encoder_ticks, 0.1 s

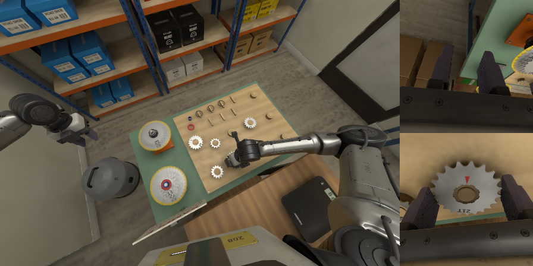R joints 55 54 -97 134 50 -80 72, 293 -207 29, 0 0 -100, 21 -98 0, 87. L joints 94 67 -103 105 98 -86 -122, 459 379 202, -16 -6 -98, 34 -94 0, 37. Torso joints 392. Base. Camera 215 -11 687, 35 -7 -93, -19 -98 0
2673,2666,946,3568,2620,1139,2867,87,3119,2805,873,3246,3160,1073,658,37,392,0,0,2048

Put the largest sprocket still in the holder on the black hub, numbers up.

2673,2666,946,3569,2620,1139,2867,79,3119,2805,873,3246,3160,1073,658,37,392,0,0,2048
